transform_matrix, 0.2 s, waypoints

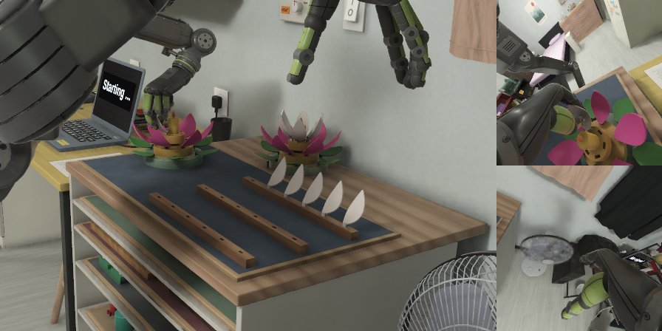R 422 -379 386, 0 -1 -100, 100 0 0, 96, tips 15 -12 123, 21 106 124, 4 106 125, -13 107 122, -28 104 102. L 255 542 112, -7 -6 -100, 80 59 -10, 0, tips 13 -42 122, 21 -56 125, 6 -57 127, -11 -43 56, -22 -42 51. Base. Camera 199 -1031 493, 17 94 -29, 99 -17 4
right matrix: 0.000 1.000 0.002 0.422 1.000 0.000 -0.007 -0.379 -0.007 0.002 -1.000 0.386; gripper: 0.096; thumb: 0.015 -0.012 0.123; index: 0.021 0.106 0.124; middle: 0.004 0.106 0.125; ring: -0.013 0.107 0.122; little: -0.028 0.104 0.102
left matrix: -0.590 0.804 -0.074 0.255 0.807 0.587 -0.060 0.542 -0.005 -0.096 -0.995 0.112; gripper: 0.000; thumb: 0.013 -0.042 0.122; index: 0.021 -0.056 0.125; middle: 0.006 -0.057 0.127; ring: -0.011 -0.043 0.056; little: -0.022 -0.042 0.051
base: 0.000 0.000 0.000

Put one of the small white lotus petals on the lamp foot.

right matrix: 0.000 1.000 0.003 0.422 1.000 0.000 -0.006 -0.379 -0.006 0.003 -1.000 0.386
left matrix: -0.587 0.808 -0.057 0.254 0.810 0.585 -0.049 0.542 -0.006 -0.075 -0.997 0.113; gripper: 0.022; thumb: 0.014 -0.027 0.124; index: 0.022 -0.067 0.125; middle: 0.006 -0.068 0.125; ring: -0.011 -0.042 0.059; little: -0.022 -0.041 0.054
